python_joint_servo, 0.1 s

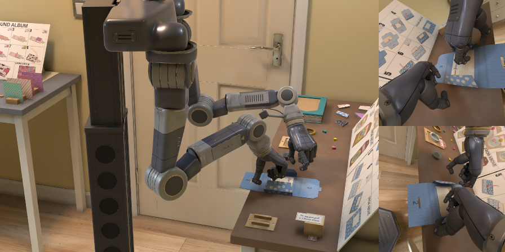R joints -80 -3 49 105 4 -73 -3, 371 -22 19, -10 -6 -99, 82 57 -11, 31, tips 16 15 111, 16 79 110, 6 44 74, -10 40 66, -21 39 60. L joints 15 23 -28 79 44 -79 -60, 484 57 29, 1 -3 -100, -30 95 -4, 24, tips 16 -20 107, 16 -74 108, 6 -43 74, -10 -40 66, -21 -39 59. Torso joints 629. Base. Camera 100 -1560 857, 2 92 -38, 100 -2 -1
right.servo_j([-1.391, -0.055, 0.852, 1.837, 0.076, -1.268, -0.058])
right.gripper.move(0.031)
right.move_thumb(0.016, 0.015, 0.111)
right.move_index(0.016, 0.079, 0.110)
right.move_middle(0.006, 0.044, 0.074)
right.move_ring(-0.010, 0.040, 0.066)
right.move_little(-0.021, 0.039, 0.060)
left.servo_j([0.258, 0.399, -0.481, 1.375, 0.771, -1.378, -1.054])
left.gripper.move(0.024)
left.move_thumb(0.016, -0.020, 0.107)
left.move_index(0.016, -0.074, 0.108)
left.move_middle(0.006, -0.043, 0.074)
left.move_ring(-0.010, -0.040, 0.066)
left.move_little(-0.021, -0.039, 0.059)
torso.move(0.629)
base.move(0.000, 0.000, 0.000)

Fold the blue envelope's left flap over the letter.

right.servo_j([-1.372, -0.017, 0.867, 1.865, 0.086, -1.305, -0.096])
right.gripper.move(0.027)
right.move_thumb(0.015, 0.021, 0.109)
right.move_index(0.016, 0.073, 0.109)
right.move_middle(0.006, 0.044, 0.072)
right.move_ring(-0.010, 0.040, 0.065)
right.move_little(-0.021, 0.039, 0.059)
left.servo_j([0.278, 0.365, -0.424, 1.437, 0.757, -1.420, -1.028])
left.move_thumb(0.017, -0.019, 0.107)
left.move_index(0.016, -0.074, 0.107)
left.move_ring(-0.010, -0.040, 0.067)
